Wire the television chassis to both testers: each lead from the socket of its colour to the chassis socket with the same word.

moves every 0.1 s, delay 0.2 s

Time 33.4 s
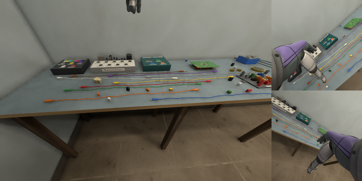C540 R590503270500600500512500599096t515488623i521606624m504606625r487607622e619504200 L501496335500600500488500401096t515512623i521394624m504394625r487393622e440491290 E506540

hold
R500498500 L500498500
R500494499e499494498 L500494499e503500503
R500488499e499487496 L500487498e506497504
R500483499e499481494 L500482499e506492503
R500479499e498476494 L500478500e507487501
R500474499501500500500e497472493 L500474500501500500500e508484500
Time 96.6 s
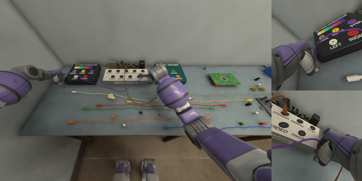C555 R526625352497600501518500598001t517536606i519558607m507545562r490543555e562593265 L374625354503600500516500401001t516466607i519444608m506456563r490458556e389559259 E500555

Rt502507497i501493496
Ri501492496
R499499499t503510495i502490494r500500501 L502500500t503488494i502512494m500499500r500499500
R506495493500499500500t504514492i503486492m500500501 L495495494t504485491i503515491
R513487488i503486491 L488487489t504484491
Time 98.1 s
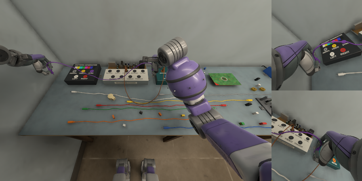C555 R524588340496600503502497600000t517537606i524557608m507545562r490543555e567587272 L390588342502600504522504402001t518465607i519444608m506455563r490457556e377540243 E500555

R484500498501493501500t502506497 L555499497501498498500
R485500509501492502500i501494496 L553501508501498498500e510521524
R488502527501493502500 L542502527501498499500e518528538
R492504543501495501500 L527503543501498499500
R495506553501496501500t501508496i501493496 L516507553
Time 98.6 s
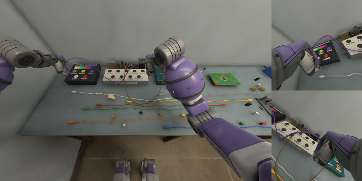C555 R517588345493600504489495599001t518536606i519558607m507545562r490543555e564586274 L414587346504600507526505404001t518465607i519444608m506455563r490457556e380546251 E500555

R498511553t501509495i501492495e496479521 L508513553500499500500
R500521548501499501500t501511494i501490494e501481517 L504522547501499500500
R501531543t501512493i502489493e499486513 L502531542
R500538534t502514493i503488493e499490509 L500539534
R500540528501500500500t502515492i503486492e496493507 L499540529
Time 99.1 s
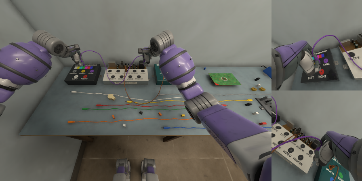C555 R516596367492600504486495599000t518536606i518558607m507545562r490543555e562577283 L418596368506600507528505404001t518465607i519444608m506455563r490457556e396557271 E500555

R502536519i502486491 L498536518
R501530509 L499530508
R501516502 L498517501
R500506500t503511494i502489493
Rt502506497i501493496
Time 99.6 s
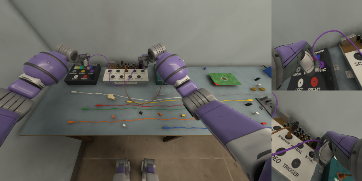C555 R516612375492600504486494599000t518537606i519558608m507545562r490543555e560576284 L419611377505600507527506404001t518465607i519444608m506455563r490457556e404563276 E500555

L499501500
hold
hold
R500501499502500498500t501508496i501492496m500500501 L499502500t503481489i504517488
R499503499503500497500t502512494i502489494r500500501 L498504500t504475483i506522482
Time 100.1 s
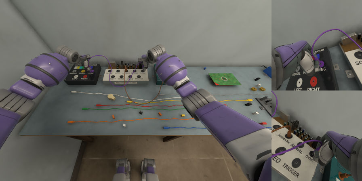C555 R516612376493600505486494599000t519536606i519558608m507545562r490543555e560576284 L418612377505600508527506404001t518465607i519444608m506455563r490457556e404563276 E500555

R499506499502500497500i502489493 L499507500500500499500t504474482i506523481
R500507500 L500507500
Rt501512493i501488493 L500505500
R500502500
hold
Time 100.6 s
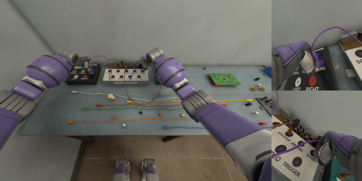C555 R516614376496600508486492599000t519536606i519558607m507545563r490543556e559577283 L418614377506600508528506404001t518465607i519444608m506455563r490457556e405564276 E500555

hold
hold
Rt501515492i503486492
R501502500t502517490i504484490 L501502500
R501504500t502520488i504482488 L501503500
R500506500t503522486i505480486 L501505500
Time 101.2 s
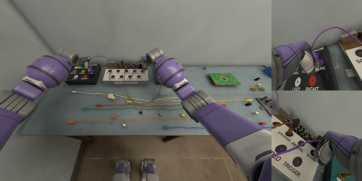C555 R516614375496600508486492599000t519536606i518558607m507545563r490543556e559578283 L418614377506600508528506404001t518465607i519444608m506455563r490457556e405564276 E500555

R500508499t503524483i505478483 L501507500
R500509499t503525482i506477482 L501508500
R500511499 L501509500
L501509500
R500509500
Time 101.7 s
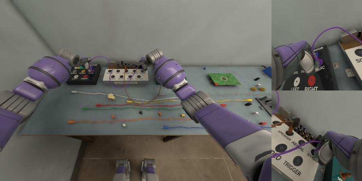C555 R516616376496600509486491599000t519537606i518559607m507545563r490543556e559578283 L418616377506599508528506404001t518465607i519444608m506455563r490457556e405565276 E500555

hold
hold
R500508499
R500506499t501514493i503487493 L502504500t502486492i503514491
R500503499t500499500i500499500 L501502500t500499500i500501500
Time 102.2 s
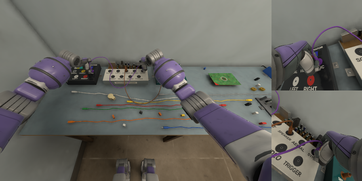C555 R516616376496600509486491599000t518537606i518559607m507545563r490543556e559578283 L418617377506599508528506404001t518465607i519444608m506455563r490457556e405565276 E500555

R500501499i500501500 L501501500t500501500i500499500
Rt500498500i499502500 Lt500502500i500498500
R500497501499500499500t500497501i499502500 L501497500499500503500t500502500i500498500
R499491502498500497500t500497500i499502500 L502489500497500507500t501503500i500497500
R498488503498500497500t500496501i499503500 L502486501497499507500t500506501i499493500m500501504r500501504
